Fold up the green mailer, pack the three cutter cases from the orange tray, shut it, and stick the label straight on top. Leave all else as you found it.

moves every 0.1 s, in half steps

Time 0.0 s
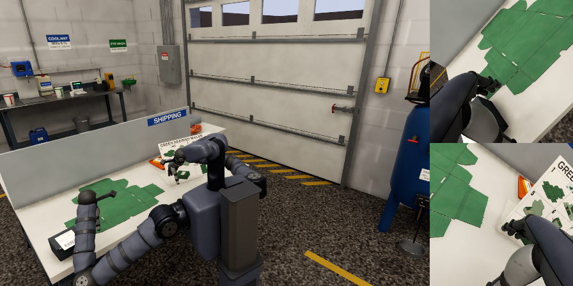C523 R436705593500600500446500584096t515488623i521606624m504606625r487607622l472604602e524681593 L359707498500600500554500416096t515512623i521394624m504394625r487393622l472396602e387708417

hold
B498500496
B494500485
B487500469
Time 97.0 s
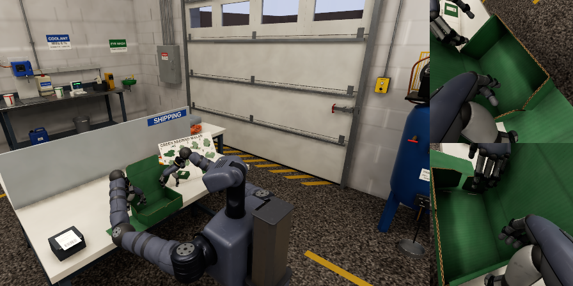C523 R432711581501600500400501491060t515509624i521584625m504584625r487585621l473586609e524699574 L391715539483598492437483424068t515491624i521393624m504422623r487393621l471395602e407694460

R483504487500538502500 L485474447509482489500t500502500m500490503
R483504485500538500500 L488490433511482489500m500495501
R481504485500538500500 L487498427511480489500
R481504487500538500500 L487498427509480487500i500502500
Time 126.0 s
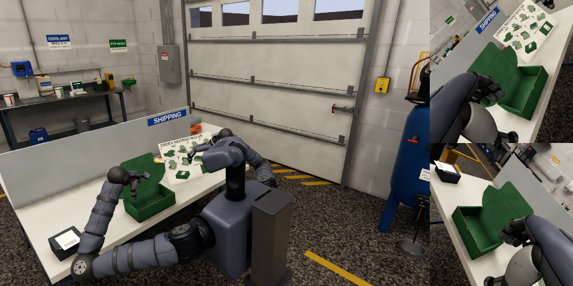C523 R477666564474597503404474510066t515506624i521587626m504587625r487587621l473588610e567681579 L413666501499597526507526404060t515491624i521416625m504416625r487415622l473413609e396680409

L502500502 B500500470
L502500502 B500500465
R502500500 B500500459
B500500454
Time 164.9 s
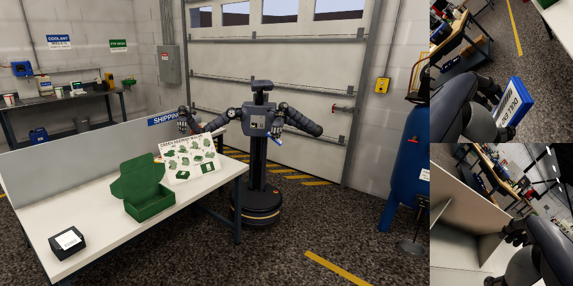C523 R435682725495591459515460410066t515506624i521587626m504587625r487587621l473588610e465709800 L603674679495600492548509587046t515482624i520419625m503423625r487431621l473425609e684673702

R425570487520532497500
R425570487518532497500
R425570487518532497500
R425570487520532497500
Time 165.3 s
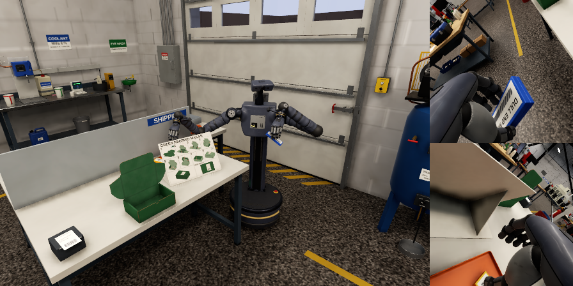C523 R418698723490596475492474404066t515506624i521587626m504587625r487587621l473588610e464708801 L603674679495600492548509587046t515482624i520419625m503423625r487431621l473425609e684673702

R425570485520530497500
R425570485518530497500
R425570485518532497500
R423570485518532497500
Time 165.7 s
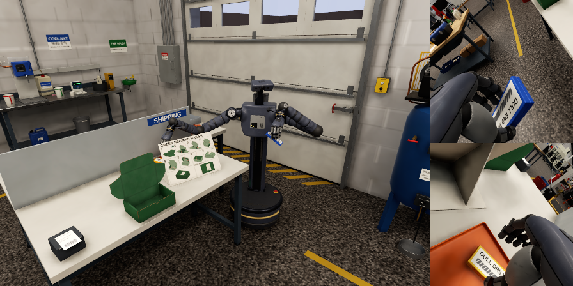C523 R401714721489599493469490406066t515506624i521587626m504587625r487587621l473588610e462704798 L603674679495600492548509587046t515482624i520419625m503423625r487431621l473425609e684673702

R423570485518532497500
R429566485518528497500
R457540489510518499500
R486510495
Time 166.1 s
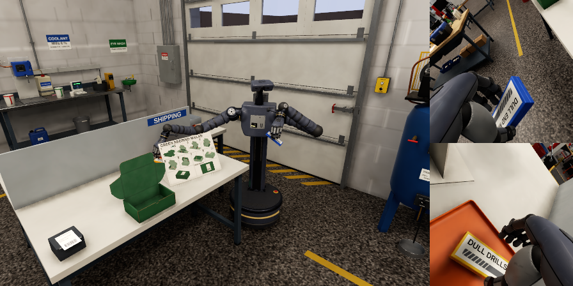C523 R389726719492600505453501412066t515506624i521587626m504587625r487587621l473588610e460698788 L603674679496600492548509587046t515482624i520419625m503423625r487431621l473425609e684673702

hold
hold
hold
hold
